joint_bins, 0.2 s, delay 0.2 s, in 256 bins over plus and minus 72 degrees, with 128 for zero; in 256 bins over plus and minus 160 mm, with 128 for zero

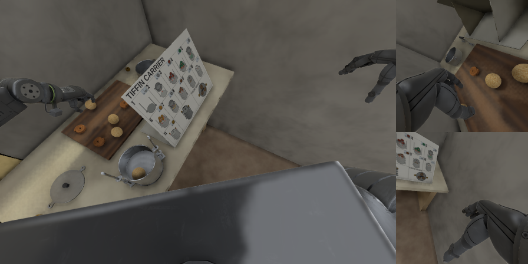R joints -65 62 93 127 90 -80 9, 322 -466 337, 0 0 -100, 100 0 0, 81, tips 13 -11 103, 18 89 104, 3 90 105, -11 90 102, -24 88 86. L joints 69 69 -83 88 90 -41 -30, 559 375 134, 10 17 -98, -74 67 4, 30, tips 13 -10 104, 13 -69 105, 5 -36 62, -9 -34 55, -18 -33 50. Torso joints 766. Base. Camera 114 -11 617, 45 -8 -89, -17 -98 0

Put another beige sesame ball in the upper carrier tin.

128 128 128 128 128 128 128 255 128 128 128 128 128 128 128 128 128 128 128 128 128 128 128 128 119 125 113 117 134 139 96 128 128 128 128 128 128 128 128 128 128 128 128 128 128 128 129 128 128 128
